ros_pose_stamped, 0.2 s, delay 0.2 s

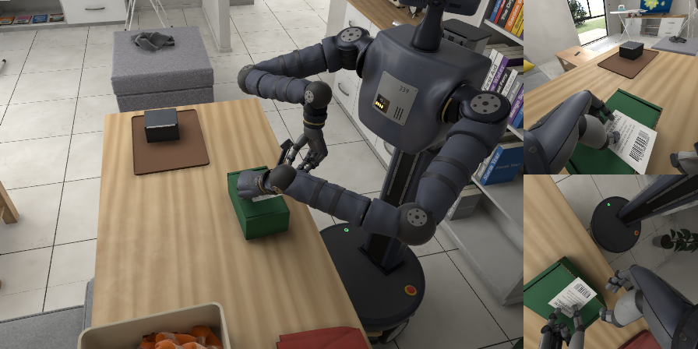R 392 -73 166, 72 9 -69, -69 12 -71, 37, tips 15 21 125, 24 72 126, 6 73 125, -10 41 65, -22 40 57. L 501 -115 104, -39 -31 -87, -63 78 0, 12, tips 13 -27 125, 15 -63 125, 6 -44 75, -10 -40 66, -22 -39 59. Base. Camera 985 595 927, -43 -61 -67, -83 56 3
right_pose: {position: {x: 0.3919, y: -0.0735, z: 0.1657}, orientation: {x: -0.621, y: 0.677, z: -0.230, w: 0.321}}
right_gripper: {position: 0.0367}
right_thumb: {thumb_x: 0.0149, thumb_y: 0.0209, thumb_z: 0.1247}
right_index: {index_x: 0.0237, index_y: 0.0724, index_z: 0.1256}
right_middle: {middle_x: 0.0060, middle_y: 0.0728, middle_z: 0.1247}
right_ring: {ring_x: -0.0099, ring_y: 0.0412, ring_z: 0.0647}
right_little: {little_x: -0.0218, little_y: 0.0397, little_z: 0.0574}
left_pose: {position: {x: 0.5008, y: -0.1153, z: 0.1036}, orientation: {x: 0.323, y: -0.911, z: 0.087, w: 0.243}}
left_gripper: {position: 0.0116}
left_thumb: {thumb_x: 0.0127, thumb_y: -0.0268, thumb_z: 0.1248}
left_index: {index_x: 0.0155, index_y: -0.0627, index_z: 0.1253}
left_middle: {middle_x: 0.0063, middle_y: -0.0439, middle_z: 0.0746}
left_ring: {ring_x: -0.0100, ring_y: -0.0403, ring_z: 0.0662}
left_little: {little_x: -0.0215, little_y: -0.0390, little_z: 0.0595}
base: {forward: 0.0000, left: 0.0000, turn_left: 0.000}

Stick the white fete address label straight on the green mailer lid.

right_pose: {position: {x: 0.3911, y: -0.0730, z: 0.1657}, orientation: {x: -0.621, y: 0.678, z: -0.229, w: 0.320}}
right_thumb: {thumb_x: 0.0151, thumb_y: 0.0209, thumb_z: 0.1247}
right_index: {index_x: 0.0241, index_y: 0.0729, index_z: 0.1251}
right_middle: {middle_x: 0.0066, middle_y: 0.0735, middle_z: 0.1247}
right_ring: {ring_x: -0.0099, ring_y: 0.0402, ring_z: 0.0657}
right_little: {little_x: -0.0218, little_y: 0.0397, little_z: 0.0586}
left_pose: {position: {x: 0.4904, y: -0.1132, z: 0.1023}, orientation: {x: 0.323, y: -0.911, z: 0.087, w: 0.243}}
left_gripper: {position: 0.0090}
left_thumb: {thumb_x: 0.0147, thumb_y: -0.0298, thumb_z: 0.1248}
left_index: {index_x: 0.0155, index_y: -0.0637, index_z: 0.1253}
left_middle: {middle_x: 0.0063, middle_y: -0.0439, middle_z: 0.0736}
left_ring: {ring_x: -0.0100, ring_y: -0.0403, ring_z: 0.0665}
left_little: {little_x: -0.0215, little_y: -0.0390, little_z: 0.0600}
base: {forward: 0.0001, left: 0.0000, turn_left: 0.000}
